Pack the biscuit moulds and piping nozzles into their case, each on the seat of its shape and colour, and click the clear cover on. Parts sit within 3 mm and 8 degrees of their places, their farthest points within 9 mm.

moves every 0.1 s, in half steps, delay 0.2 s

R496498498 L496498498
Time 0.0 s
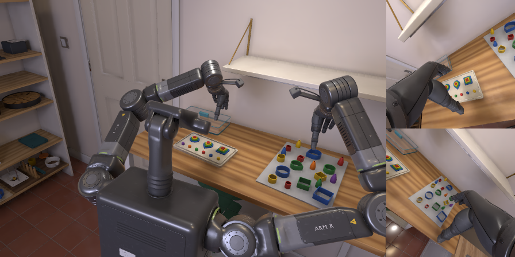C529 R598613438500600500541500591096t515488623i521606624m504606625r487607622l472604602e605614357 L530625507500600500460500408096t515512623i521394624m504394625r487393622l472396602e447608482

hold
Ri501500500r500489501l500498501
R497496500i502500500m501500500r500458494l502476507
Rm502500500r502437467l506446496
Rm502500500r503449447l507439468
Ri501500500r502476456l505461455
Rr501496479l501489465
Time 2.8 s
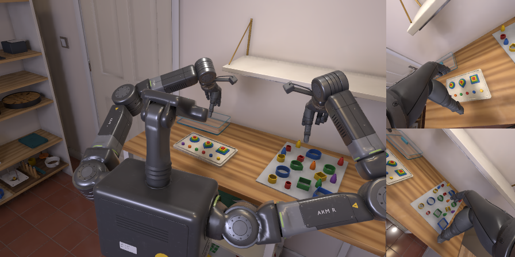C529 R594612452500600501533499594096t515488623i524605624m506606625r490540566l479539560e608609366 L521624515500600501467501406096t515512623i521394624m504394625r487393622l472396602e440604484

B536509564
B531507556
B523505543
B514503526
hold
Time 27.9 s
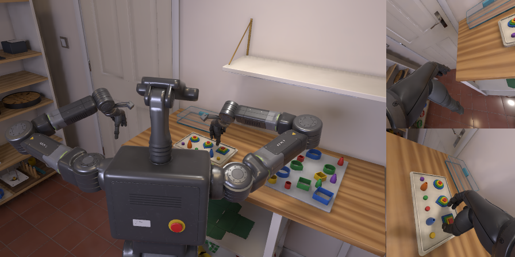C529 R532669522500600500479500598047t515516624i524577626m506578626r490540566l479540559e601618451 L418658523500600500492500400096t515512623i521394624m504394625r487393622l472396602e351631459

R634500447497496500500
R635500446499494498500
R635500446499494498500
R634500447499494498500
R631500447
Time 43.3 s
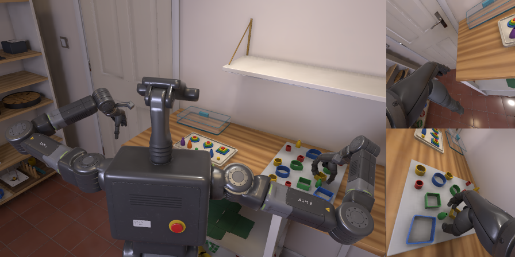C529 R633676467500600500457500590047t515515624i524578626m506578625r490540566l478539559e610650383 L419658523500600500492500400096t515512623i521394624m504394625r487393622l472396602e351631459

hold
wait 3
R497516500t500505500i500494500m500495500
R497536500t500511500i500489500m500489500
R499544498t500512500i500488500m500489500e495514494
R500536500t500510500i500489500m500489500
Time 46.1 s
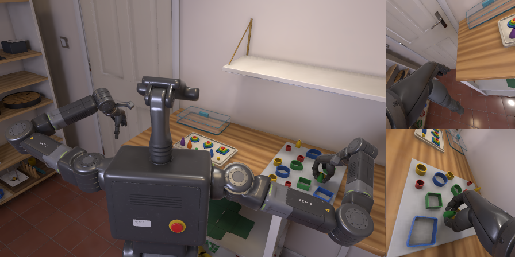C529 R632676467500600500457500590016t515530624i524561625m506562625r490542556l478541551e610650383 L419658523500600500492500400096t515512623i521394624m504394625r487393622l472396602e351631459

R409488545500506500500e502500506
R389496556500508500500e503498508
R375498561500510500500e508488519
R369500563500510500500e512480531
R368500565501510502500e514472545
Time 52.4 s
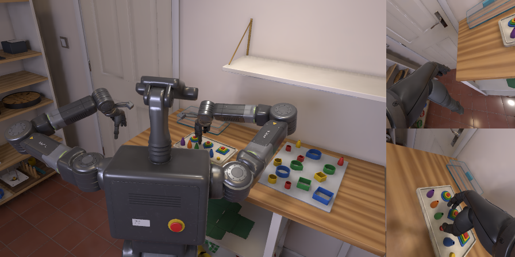C529 R511670529500600500493500600047t515516624i524577625m506578625r490541564l478539557e584613469 L418658523500600500492500400096t515512623i521394624m504394625r487393622l472396602e351631459

R629500481500516500500e573520418
R638498479500520500500l501500501e568526415
R638500479500520500500e558528415
R637500480499520498500e552530414
R635502479499522498500e545532414
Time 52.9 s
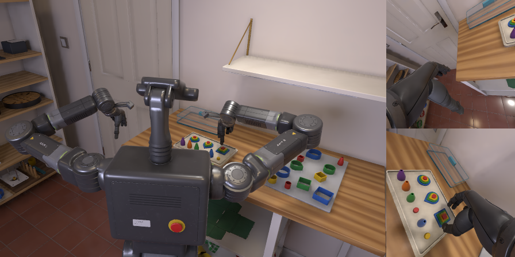C529 R539669525500600500506500600047t515516624i524577625m506578625r490541566l478539559e601617451 L418658523500600500492500400096t515512623i521394624m504394625r487393622l472396602e351631459

R635500481500522500500e536532419
R635500481500522500500e528532425
R635498481499524498500e521530436
R637500480499524498500e516528439
R634500480502524499500e511524446
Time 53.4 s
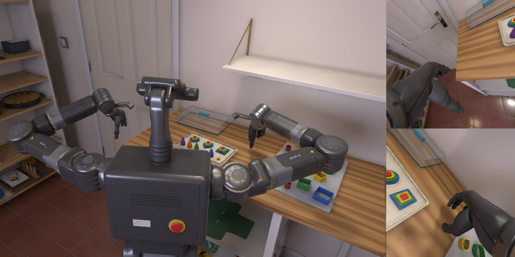C529 R571670521499600500523500597047t515516624i524577625m506578625r490541566l479539559e612625430 L418658523500600500492500400096t515512623i521394624m504394625r487393622l472396602e351631459

R634500480502524499500
R635498481500524500500
R635500481499522498500
R635500481499522498500
R635500481500522497500
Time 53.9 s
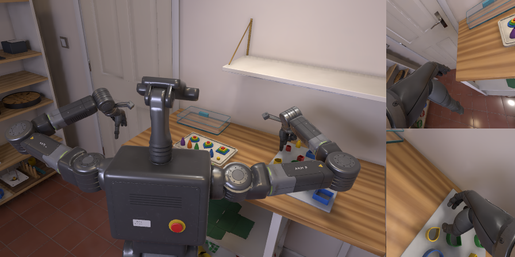C529 R610670516499600500545500589047t515516624i524577625m506578625r490541566l479539559e615632417 L419658523500600500492500400096t515512623i521394624m504394625r487393622l472396602e351631459

R633498483502520499500
R635500481502520499500
R633502483502518499500
R631506482499518498500e498486530
R615510485499514498500e495484536 Le497494500
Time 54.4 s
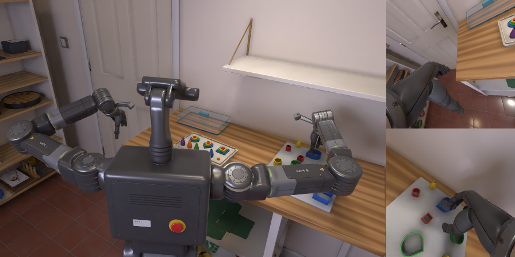C529 R645671511499600500561500580047t515516624i524577625m506578625r490541566l479539559e615633415 L419658523500600500492500400096t515512623i521394624m504394625r487393622l472396602e351631459

R597516488500512497500e492486542
R571518490500508497500
R548512496
R523506497502502499500
hold
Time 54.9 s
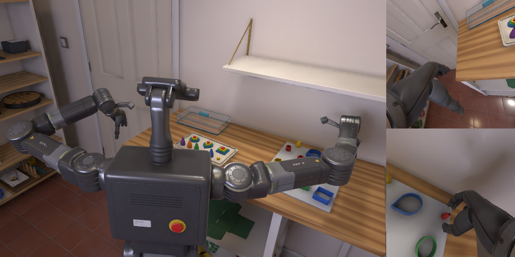C529 R671674507499600500569501572047t515516624i524577625m506578625r490541566l479539559e613630424 L419658523500600500492500400096t515512623i521394624m504394625r487393622l472396602e351630459

hold
hold
hold
hold
R494498502
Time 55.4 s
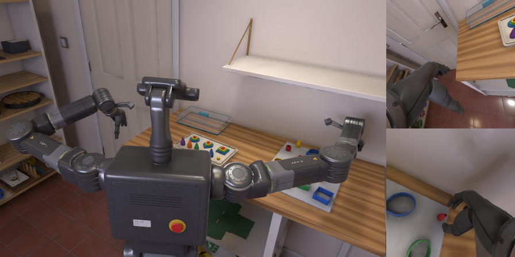C529 R676676507500600500570500571047t515516624i524577625m506578625r490541566l479539559e613630426 L419658523500600500492500400096t515512623i521394624m504394625r487393622l472396602e351630459

hold
hold
hold
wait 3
R496514498t500505500i500495500m501495500
R495532496t500511500i500489500m501489500
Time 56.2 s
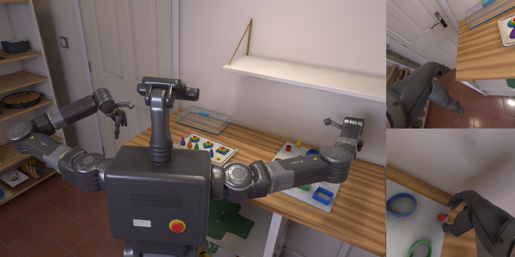C529 R675676507500600500570500571047t515516624i524577625m506578625r490541566l479539559e613630426 L419658523500600500492500400096t515512623i521394624m504394625r487393622l472396602e351630459

R495540496t500511500i500488500m500489500
R497534500t500510500i500489500m500489500
R497524500t500508500i500495500m500496500
R497512500t500502500i500496500m500496500
R497504500t500498500i499499500m499500500
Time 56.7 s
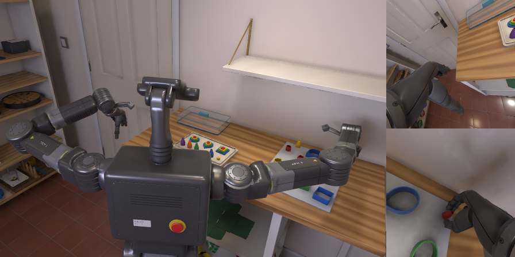C529 R675684507500600500570500571021t515528624i524564625m506565625r490541566l479539559e613633425 L419658523500600500492500400096t515512623i521394624m504394625r487393622l472396602e351630459

Rt501503499i499497499m500497499r500500499
Rt501510497i499495498m500496498r500500497l500500498
Rt502513497i499493498m500494498
Rt501512497r500500497l501500497
Ri499493498m500494498r500500497
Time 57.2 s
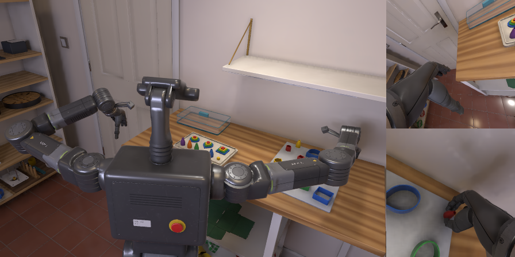C529 R675686507500600500570500571017t515530624i524561625m506563624r490541565l479539558e613633425 L419658523500600500492500400096t515512623i521394624m504394625r487393622l472396602e351630459

Rt501512497l501500498
Rr499500497l500500498
Rl500500498
Rr500500497l500500498
hold
R497486500r500501497l500501498
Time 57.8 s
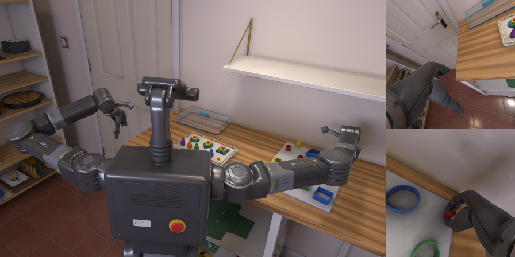C529 R675686507500600500570500571016t515530624i524561625m507562625r490540560l479539554e613633425 L419658523500600500492500400096t515512623i521394624m504394625r487393622l472396602e351630459

R497466500
R496444498
R493428498499500498500
R480430500r500501499l500501499
R460446503
